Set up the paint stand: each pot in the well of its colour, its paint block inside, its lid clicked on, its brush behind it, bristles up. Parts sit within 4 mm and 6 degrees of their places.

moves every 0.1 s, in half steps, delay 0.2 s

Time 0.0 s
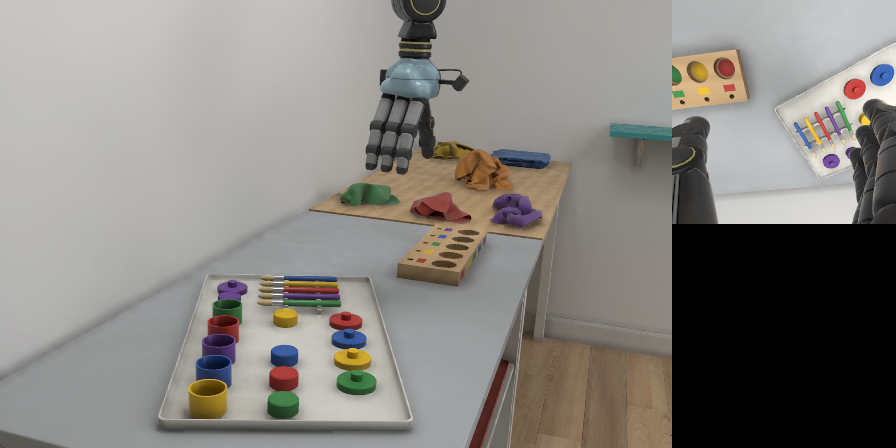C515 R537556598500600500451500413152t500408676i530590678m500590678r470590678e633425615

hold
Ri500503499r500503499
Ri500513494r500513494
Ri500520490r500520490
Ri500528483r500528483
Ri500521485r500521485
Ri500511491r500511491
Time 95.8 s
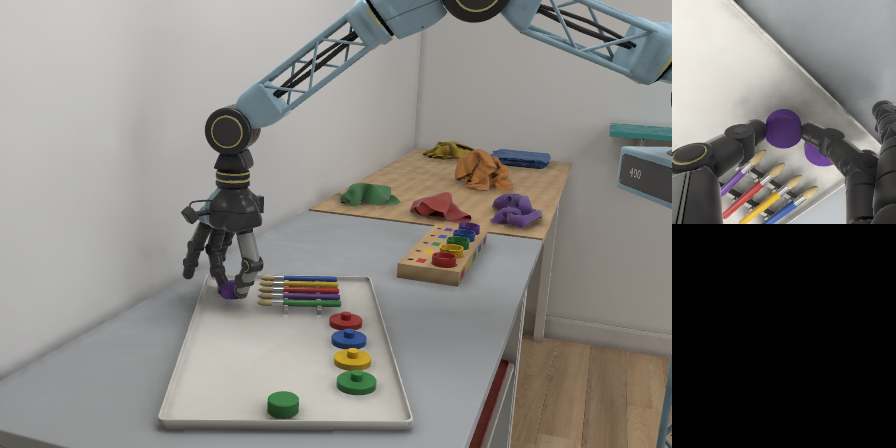C515 R459612575500600500432500574034t500470675i530598675m500527678r470598675e553479564

R592484584500492498500
R597492589500490498500
R596494591500488498500
R596494591500488498500
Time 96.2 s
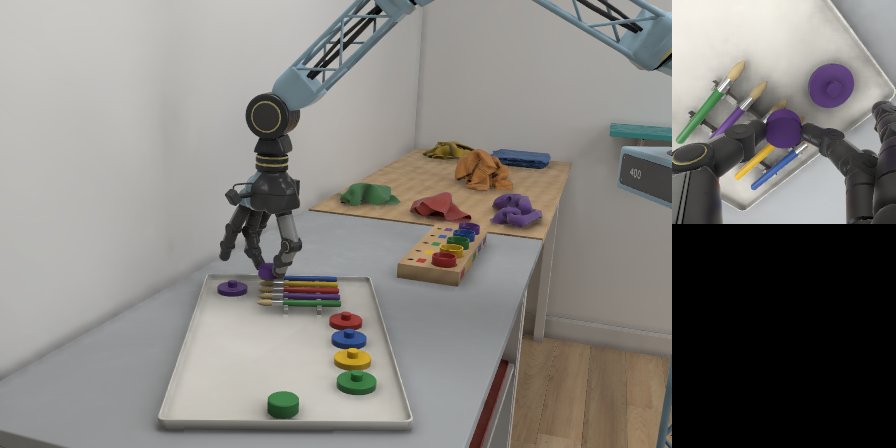C515 R476608591499600500429499571034t500470675i530598675m500527678r470598676e560463571

R595494588500488498500
R595494588500488498500
R597494589500490498500
R597494589499490498500
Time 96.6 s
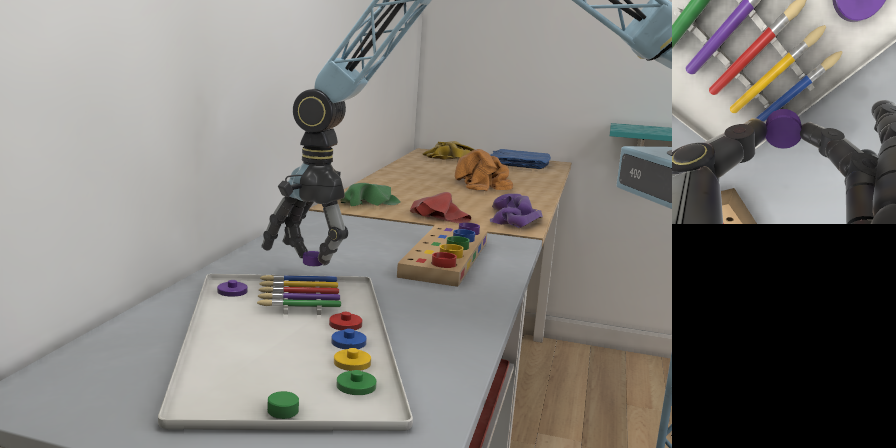C515 R496607610499600500423499564034t500470675i530598676m500527678r470598676e567451583

R597494589499488498500
R596494591500488498500
R597496589500490498500
R595494588500490500500
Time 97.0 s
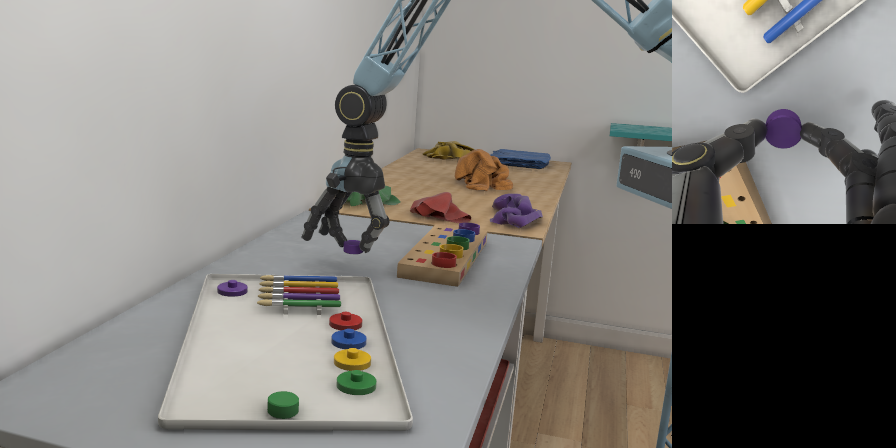C515 R517606629500600500418500557034t500470675i530598676m500527678r470598676e575442598

R597494589500488500500
R597494589500488498500
R597496587500488498500
R597494589500490498500
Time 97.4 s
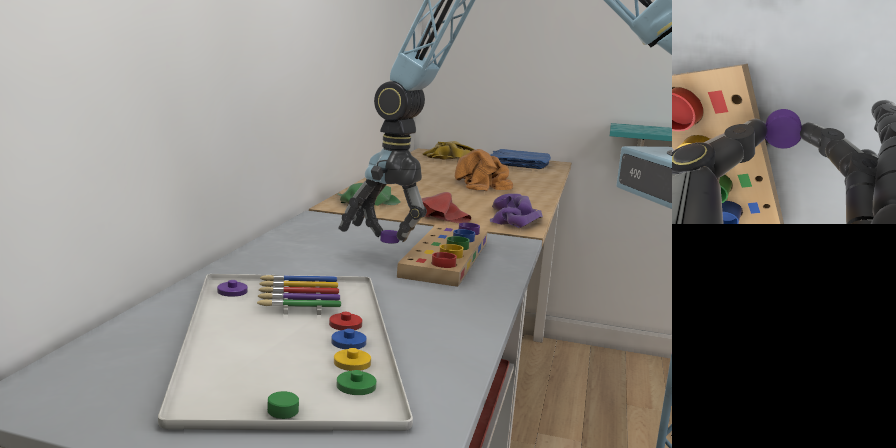C515 R537605647499600500413499549034t500470675i530598676m500527678r470598676e585436613

R596494591500490498500
R597494589500488498500
R595494588500488498500
R597494589500490500500
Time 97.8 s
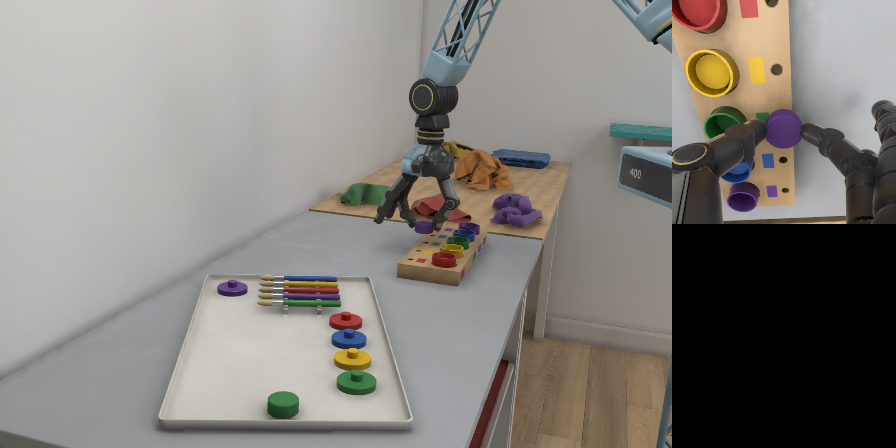C515 R557604666500600500409500542034t500470675i530598676m500527678r470598676e596433627

R595498586500492500500
R585500578500494498500
R572504566500496498500
R547508543
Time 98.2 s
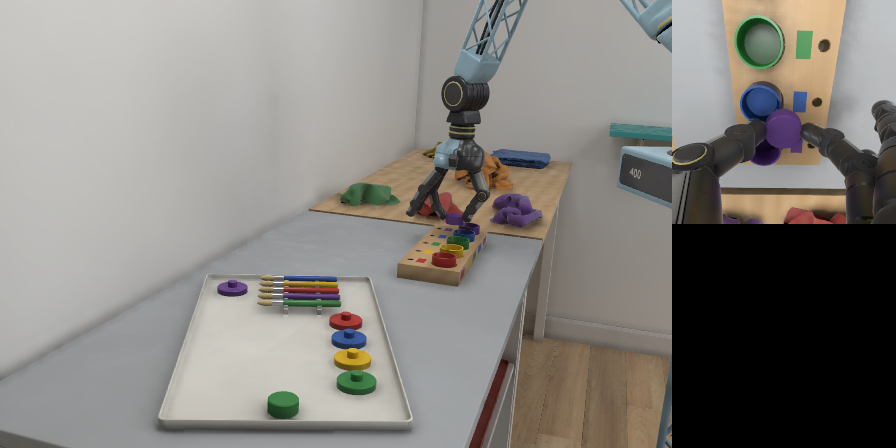C515 R577603684500600500406500535034t500470675i530598676m500527678r470598676e610431641

R527510523
R508506508
hold
hold
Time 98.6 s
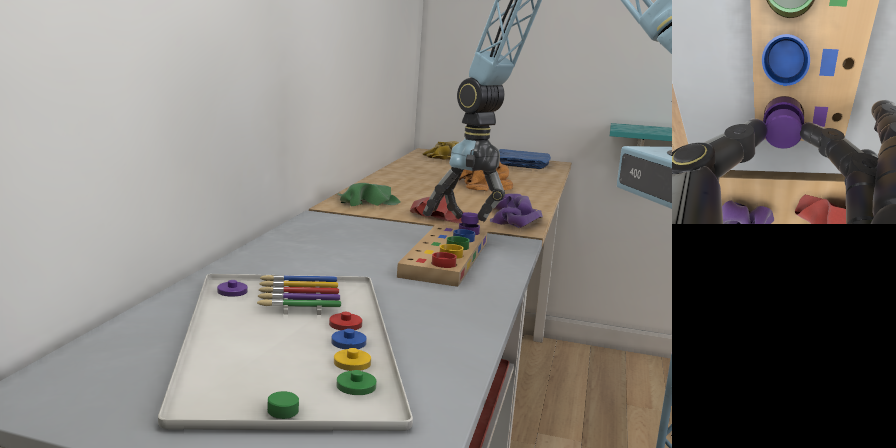C515 R586605692500600500406500534034t500470675i530598676m500527678r470598676e616433648

hold
R500506500500500502500
R500514500
R500518500498500501500
R499516498
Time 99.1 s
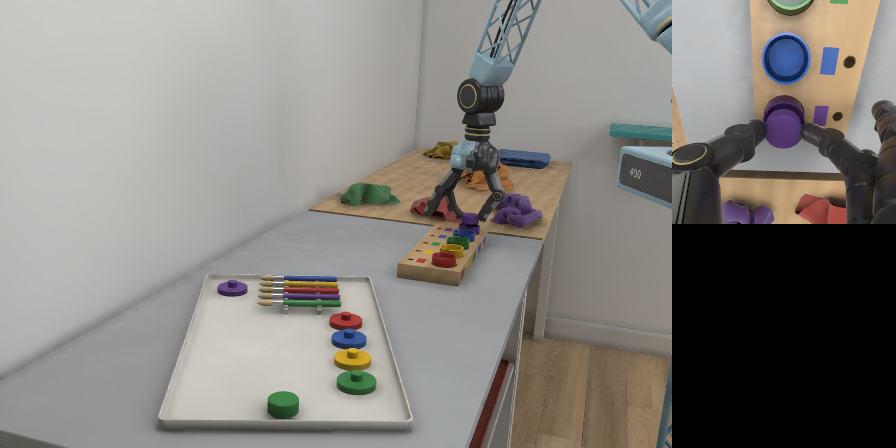C515 R586605693500600500406500534034t500470675i530598676m500527678r470598676e616433649

R500510498
hold
hold
R500500500t500506499m500491498
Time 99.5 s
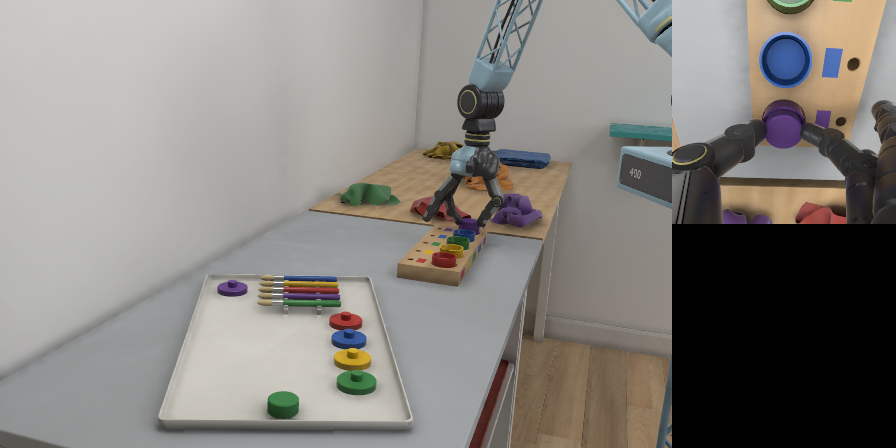C515 R585608693499600499406500534034t500470675i530598676m500527678r470598676e616435652

R500498500t500502499m500497499
Rt500499500m500501500
hold
Rt500499500
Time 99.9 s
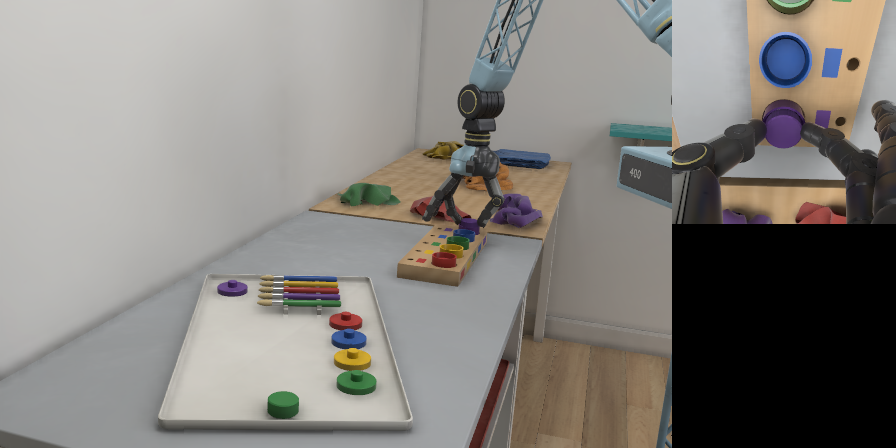C515 R585608693499600499406500534035t500469676i530598676m500528678r470598676e616435651

Rt500499500m500501500
Rt500497500m500503500
Rt500495500i500509495m500506500r500509495
Rt500496500i500515491r500515491
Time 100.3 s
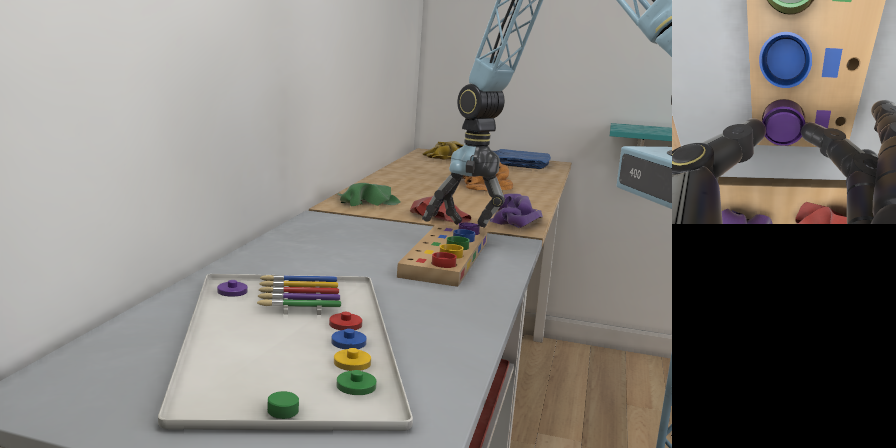C515 R585608693499600499406500534038t500468676i530598676m500529678r470598676e616435651

Ri500519487m500503500r500519487
R500498498i500517488r500517488
R495492488t500497500i500512491m500503500r500512491
R489486472i500507494r500507494
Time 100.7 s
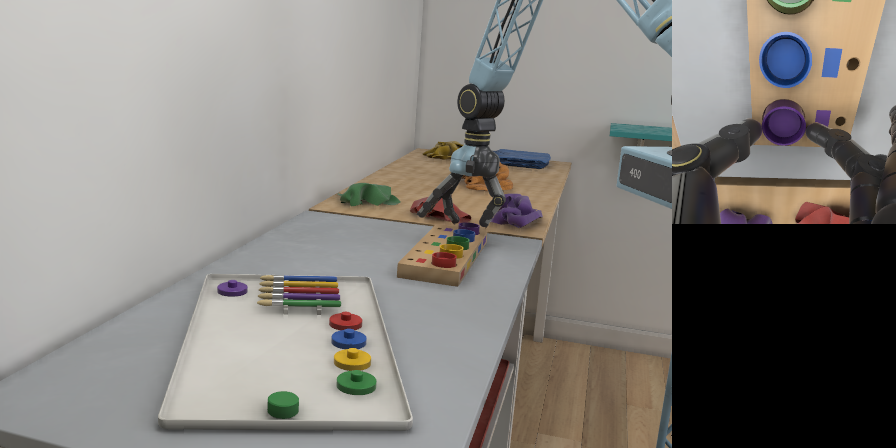C515 R585608693499600499406500534047t500464676i530611668m500534678r470611668e616435651

R473486444i500503497m500502500r500503497
R462490416i500502498r500502498
R451494392i500505496r500505496
R446496381
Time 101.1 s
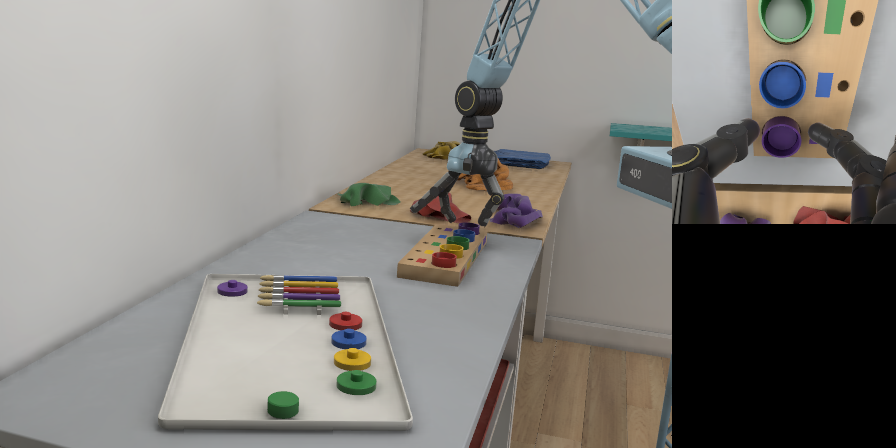C515 R583606687499600499406500534052t500462676i530621660m500537678r470621660e615433647

R443498378i500503498r500503497
R443498378
R445500376
R445500378
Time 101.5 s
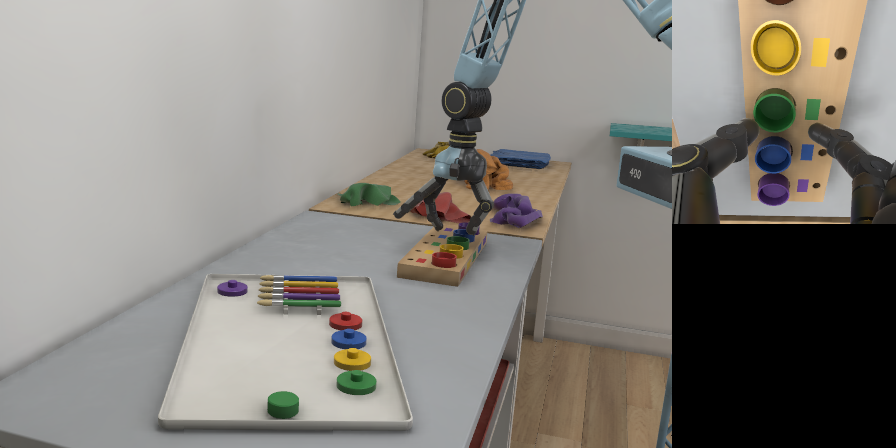C515 R571605660499600499406500534052t500461676i530626656m500537678r470625657e606429633

R445500378
R445498378
R445498376
R445500376
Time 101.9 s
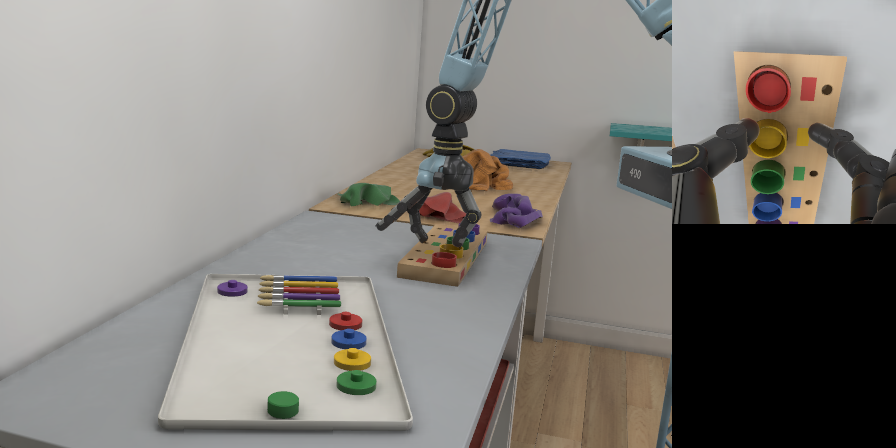C515 R560605637500600499406500534052t500461676i530624658m500537678r470625657e596428615

R445500378
R445500378
R443498378
R443500378
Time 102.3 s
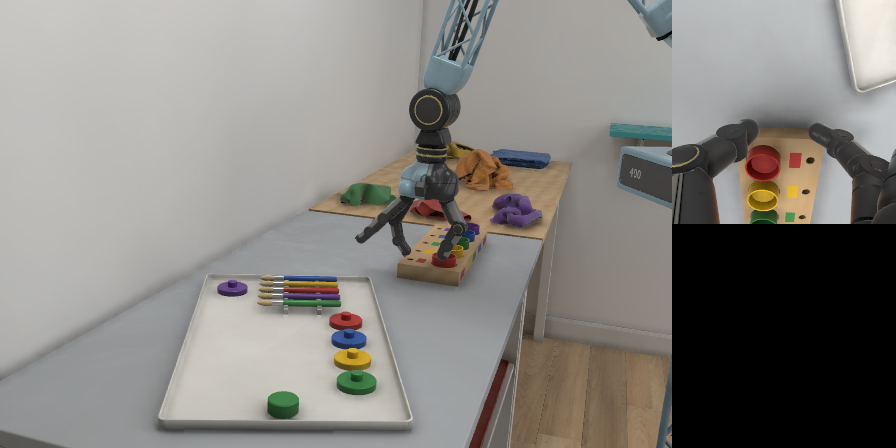C515 R548605608500600499406500534052t500461676i530624658m500537678r470625657e589428596

R445500378
R446500379
R445498376
R445498378
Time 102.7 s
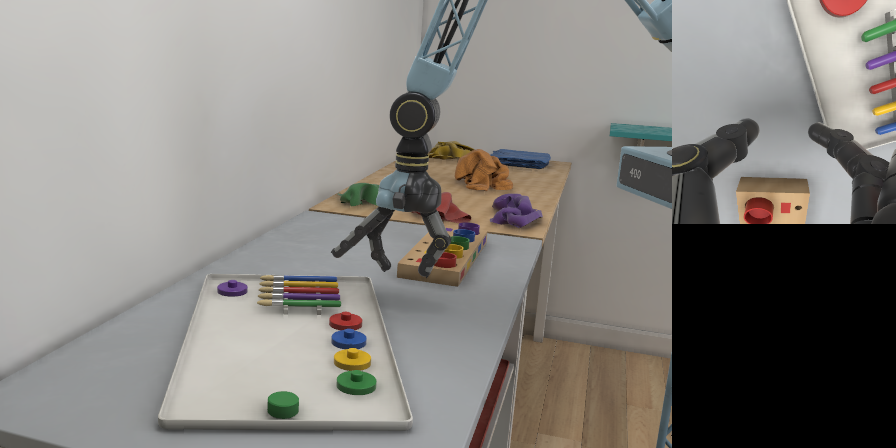C515 R536605583500600500406500534052t500461676i530624658m500537678r470625656e585430577

R445500378
R445500378
R445500376
R445498378
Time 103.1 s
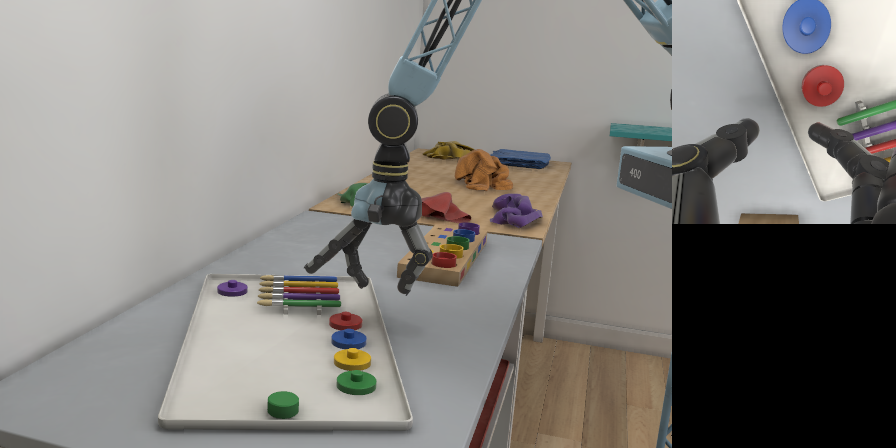C515 R524605557500600500406500534052t500461676i530624658m500537678r470625656e583434559

R445498378
R445498378
R446500379
R446500379
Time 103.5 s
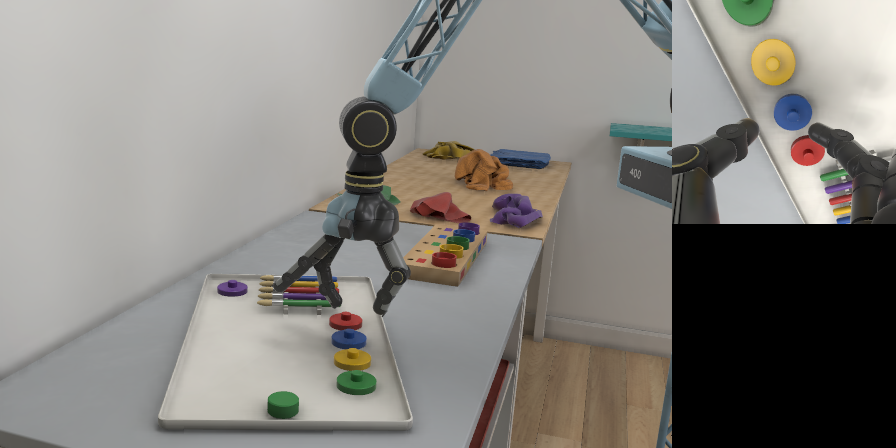C515 R513604531500600500406500534052t500461676i530624658m500537678r470625656e582441542

R445500378500498502500
R445500378
R445502378
R447504383
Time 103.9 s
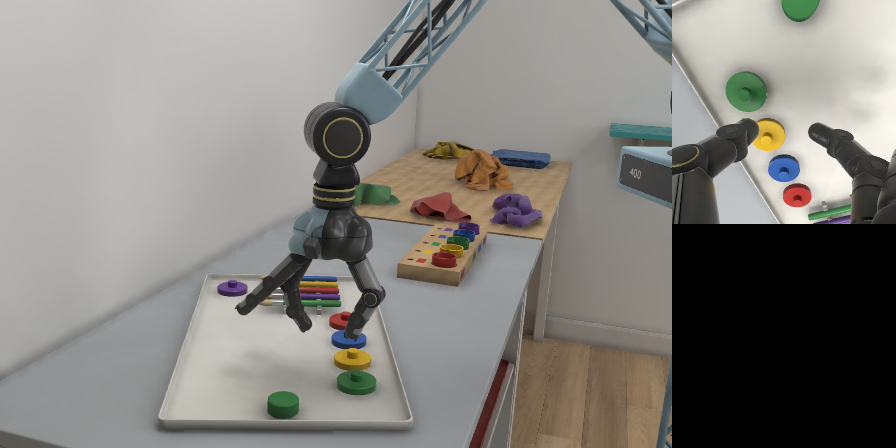C515 R501604505500600500406500534052t500461676i530624658m500537678r470625656e580451528

R454512397
R463518418
R478520451
R491518479
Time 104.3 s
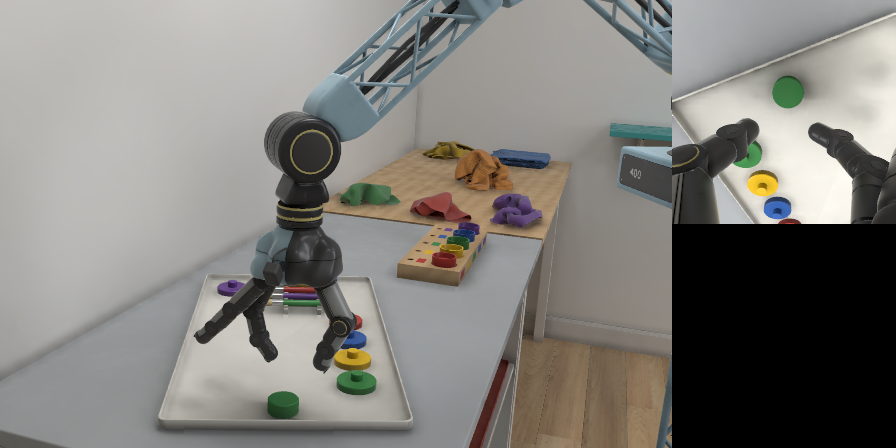C515 R491606482500600501406500534052t500461676i530624658m500537678r470625656e577466517

R497512497
hold
hold
R502498500
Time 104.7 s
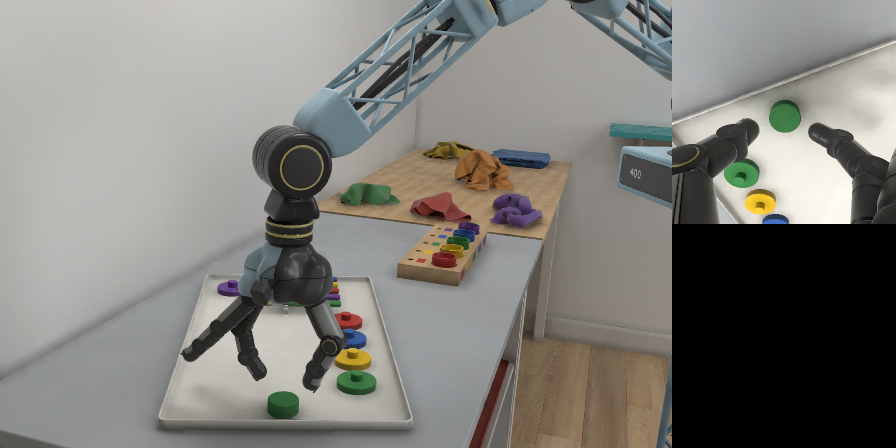C515 R488609477500600500406500533052t500461676i530624658m500537678r470625656e576472513

hold
hold
R500514500
R500526502500500498500
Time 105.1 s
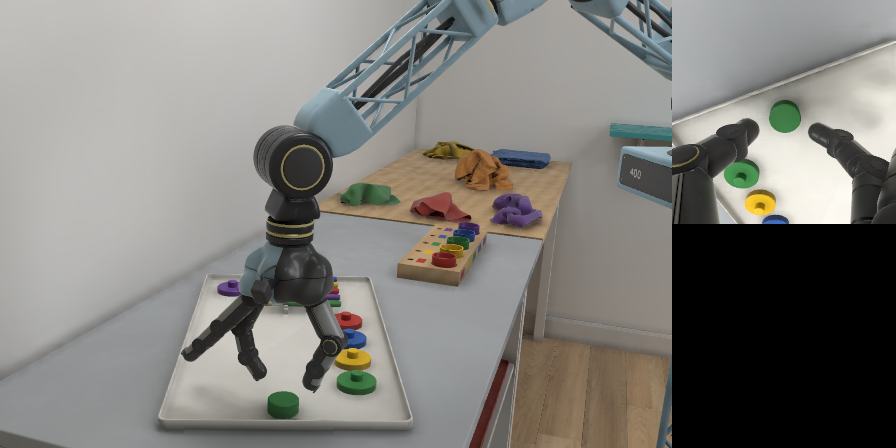C515 R489609477499600500406499533052t500461676i530624658m500537678r470625656e576472514

R500534502
R498532500t500501500m500498500
R500524500t500505500m500494500
R500518500t500508500m500491500
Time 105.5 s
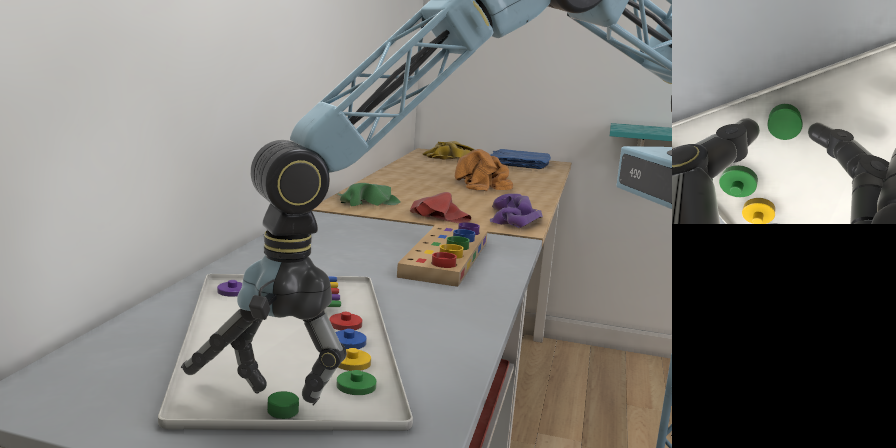C515 R488615478500600500406500533052t500461676i530624658m500537678r470625656e574475513

R500510500t500511500m500489500
R500502500t500512500m500489500
Rt500501500i500501499m500497499r500499501
Rt500502499i500499501m500493497r500496504
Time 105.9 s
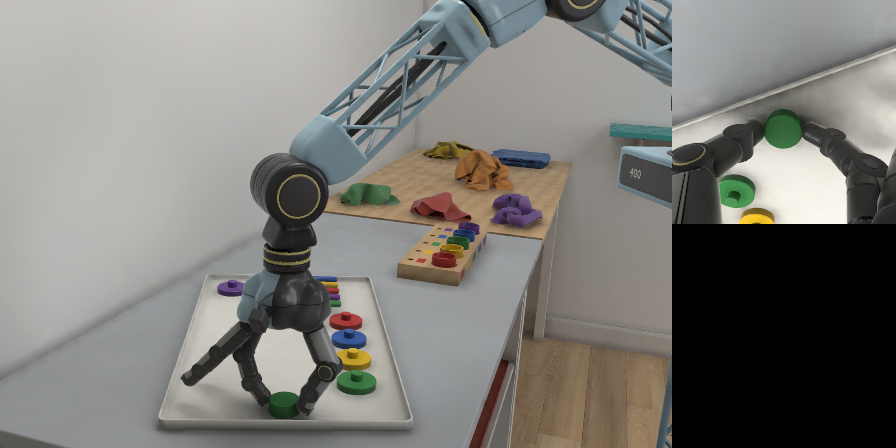C515 R488618478500600500406500533037t500468676i530624658m500529678r470625656e573478513

Rt500505497i500495504m500488495r500493506
Ri500491507r500493506
Rt500509498i500492507m500488497r500492506
Ri500492506r500492506
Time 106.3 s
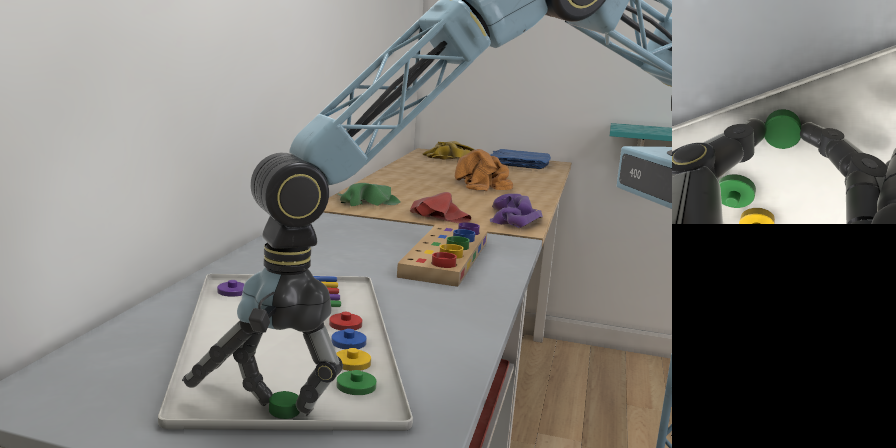C515 R488618478500600500406500533034t500469676i530620661m500527678r470620661e573478513

Ri500492505r500492506
Rt500508498i500492505r500492505
Ri500492505r500492505
R500492500i500492505r500493504
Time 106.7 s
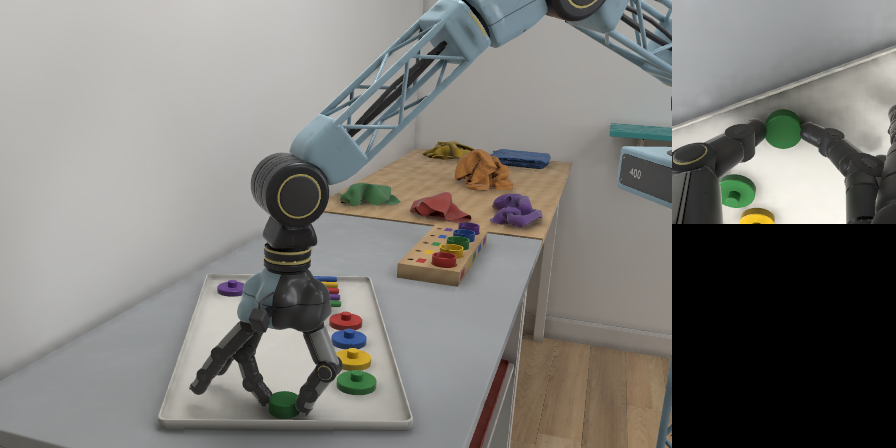C515 R488618478500600500406500533034t500470676i530609669m500527678r470611668e573478513

R500484502i500493504r500492504
R504474507
R510468519r500494503e514468503
R522464549i500498501r500494503
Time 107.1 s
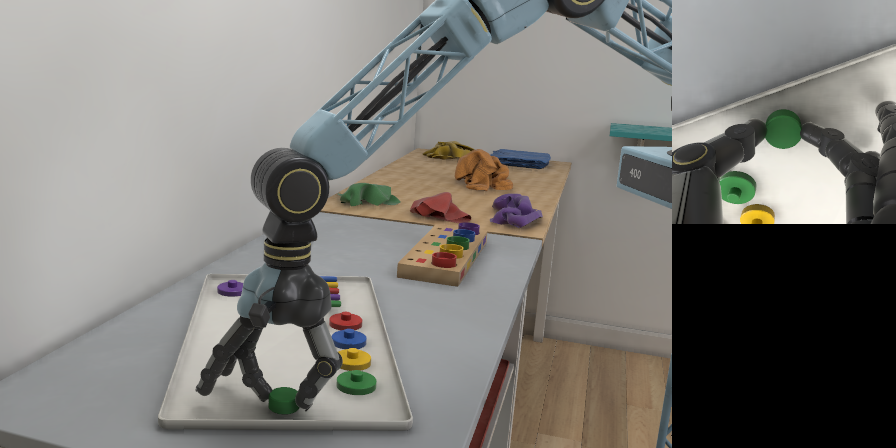C515 R488616478500600500406500533034t500470676i530600674m500527678r470601673e574477513

R539466582
R550474612
R555484622
R559492625
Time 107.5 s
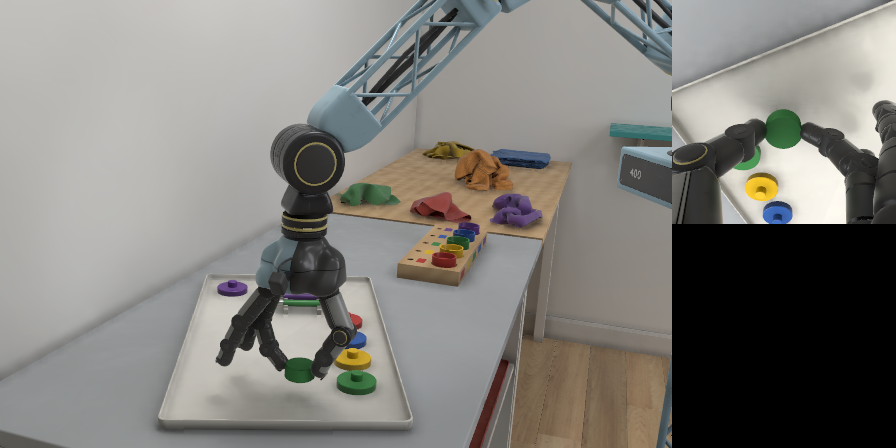C515 R494609490500600500406500533034t500470676i530598675m500527678r470595676e577466517

R561496625
R561496625
R558494627
R558494627
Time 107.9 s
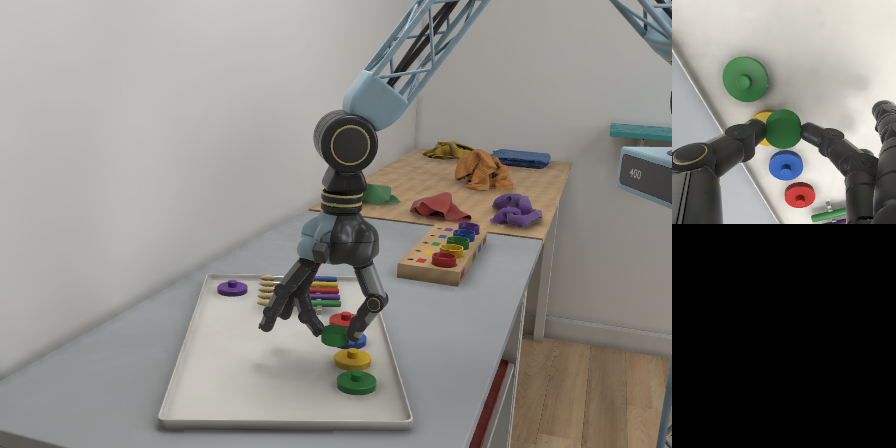C515 R507607516500600499406500533034t500470676i530598675m500527678r470595677e580451530

R558494627
R559494625
R559494625502502499500
R559496625
